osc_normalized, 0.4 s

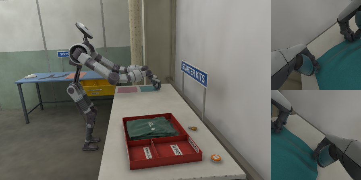R 938 -79 821, 1 0 -100, 99 11 1, 0, tips 22 57 150, 30 68 154, 5 66 153. L 932 131 821, 2 0 -100, -100 9 -2, 0, tips 21 -52 153, 32 -61 155, 6 -58 154. Base. Camera 641 -2421 1539, 1 96 -29, 100 -2 -4

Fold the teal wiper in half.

[-0.002, 0.000, -0.004, 0.000, 0.000, 0.000, 1.00, -0.002, 0.006, -0.003, 0.001, -0.007, 0.000, 0.003, -0.007, 0.004, -0.003, -0.001, 0.025, 0.000, 0.014, 0.000, 1.00, 0.000, 0.000, 0.000, 0.000, 0.000, 0.000, 0.000, 0.000, 0.000, 0.000, 0.000, 0.000]
